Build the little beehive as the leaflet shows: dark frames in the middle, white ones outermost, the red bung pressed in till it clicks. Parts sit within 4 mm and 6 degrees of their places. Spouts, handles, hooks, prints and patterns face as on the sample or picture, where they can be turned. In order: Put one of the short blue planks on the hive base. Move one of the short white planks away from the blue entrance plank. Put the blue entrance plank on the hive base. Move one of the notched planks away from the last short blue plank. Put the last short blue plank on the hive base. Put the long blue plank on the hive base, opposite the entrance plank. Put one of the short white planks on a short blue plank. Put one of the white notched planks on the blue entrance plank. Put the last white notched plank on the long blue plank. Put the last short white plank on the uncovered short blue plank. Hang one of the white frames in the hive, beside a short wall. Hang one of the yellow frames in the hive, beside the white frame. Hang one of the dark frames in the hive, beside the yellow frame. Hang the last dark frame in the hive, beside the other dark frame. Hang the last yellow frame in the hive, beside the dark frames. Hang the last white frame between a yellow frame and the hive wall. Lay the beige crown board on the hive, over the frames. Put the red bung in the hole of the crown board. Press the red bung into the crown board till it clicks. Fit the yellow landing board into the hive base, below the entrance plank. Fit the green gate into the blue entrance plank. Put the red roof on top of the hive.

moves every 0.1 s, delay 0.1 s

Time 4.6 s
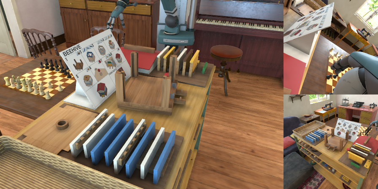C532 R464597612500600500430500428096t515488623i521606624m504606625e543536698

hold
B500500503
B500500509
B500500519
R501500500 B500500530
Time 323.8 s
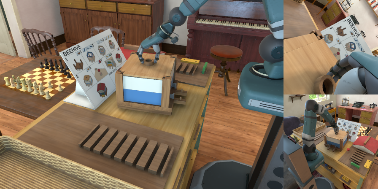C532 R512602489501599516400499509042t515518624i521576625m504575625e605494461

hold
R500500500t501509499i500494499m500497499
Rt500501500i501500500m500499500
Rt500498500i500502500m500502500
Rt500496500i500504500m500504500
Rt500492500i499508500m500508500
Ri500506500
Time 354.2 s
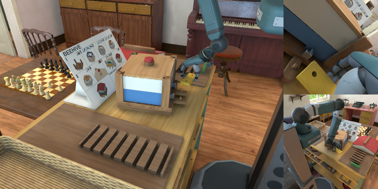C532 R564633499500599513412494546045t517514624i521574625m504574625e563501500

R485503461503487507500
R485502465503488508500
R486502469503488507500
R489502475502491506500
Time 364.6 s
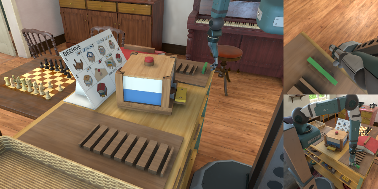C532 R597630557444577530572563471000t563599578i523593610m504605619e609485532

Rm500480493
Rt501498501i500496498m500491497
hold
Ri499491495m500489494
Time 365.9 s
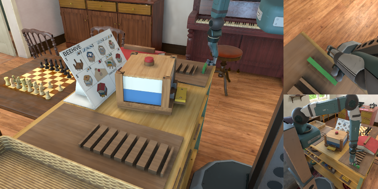C532 R597630557444577530572563471000t566594580i523570600m505572605e609485532

Rt508485507
Rt521472509
Rt527460507
Rt521460506
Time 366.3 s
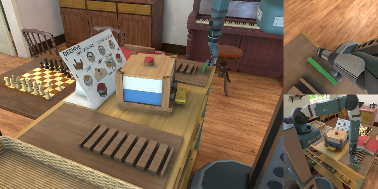C532 R597630557444577530572563471000t587565591i523570600m505572605e609485532

Rt508465507
Rt499466508
Rt495465507
Rt490465505
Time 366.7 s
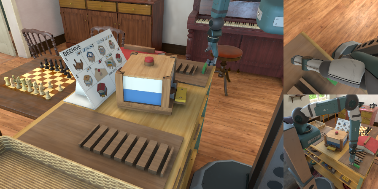C532 R597630557444577530572563471037t593519600i523570600m505572605e609485532

Rt487471505
Rt486481506
Rt501487494
Rt491495505
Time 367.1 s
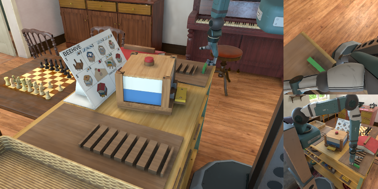C532 R597630557444577530572563471066t580490605i523570600m505572605e609485532

Rt480497510
Rt478499512
Rt479499509
Rt479499507
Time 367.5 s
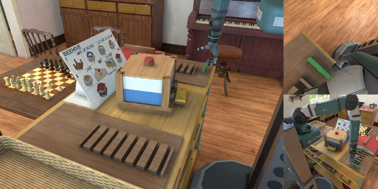C532 R597630557444577530572563471069t558487616i523570600m505572605e609485532

Rt478499506
Rt478500505
Rt478501503
Rt479502502
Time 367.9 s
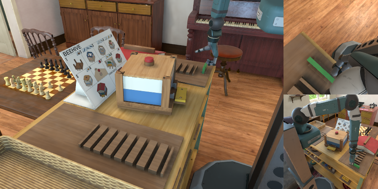C532 R597630557444577530572563471070t530486622i523570600m505572605e609485532

hold
hold
Rt497518501
Rt498528503
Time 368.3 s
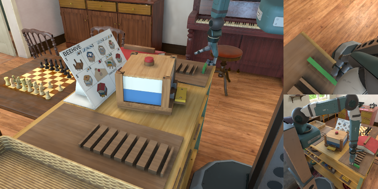C532 R597630557444577530572563471064t516492624i523570600m505572605e609485532

Rt499543501
Rt500535499
Rt502530496
hold
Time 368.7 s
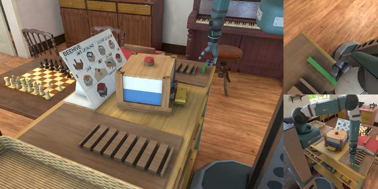C532 R597630557444577530572563471019t515537624i523570600m505572605e609485532

hold
hold
Rt500501500
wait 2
R501508499
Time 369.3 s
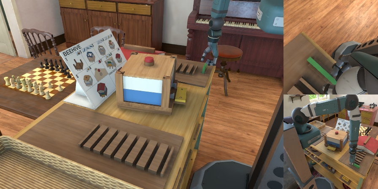C532 R597630557444577530572563471011t516545622i523570600m505572605e609485532

R502516498
R502521499
R501521500
R499517500
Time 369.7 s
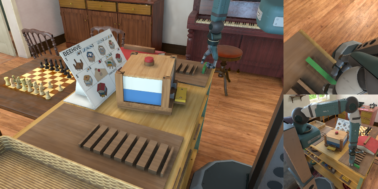C532 R598637557444577529572563471011t516545622i523570600m505572605e609493533

R498512500
R499506500
hold
hold
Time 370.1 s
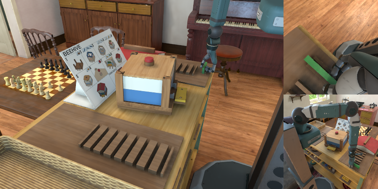C532 R597642557444577530572563471011t516545622i523570600m505572605e608496533

hold
hold
hold
R499500501
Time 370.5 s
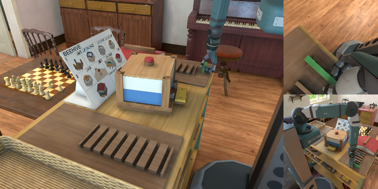C532 R597642557444577530572563471011t516545622i523570600m505572605e608496533

hold
hold
hold
Rt503515493
